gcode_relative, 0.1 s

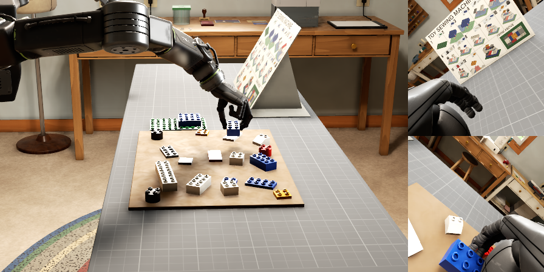R 624 -217 72, 0 0 -100, 94 -35 0, 26, tips 12 19 104, 19 57 105, 6 57 105, -8 34 49, -18 33 45. L 483 339 203, 0 0 -100, -100 1 0, 44, tips 13 -11 104, 20 -67 105, 5 -67 105, -9 -34 55, -18 -32 50. Base. Camera 75 -1644 565, 30 90 -32, 95 -31 0

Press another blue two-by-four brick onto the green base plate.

T1 G91 G1 X-7.8 Y20.7 Z1.2 A-0.1 B0.0 C7.4 S11.2
T2 G91 G1 X0.0 Y0.0 Z0.0 A0.0 B0.0 C0.0 S43.8
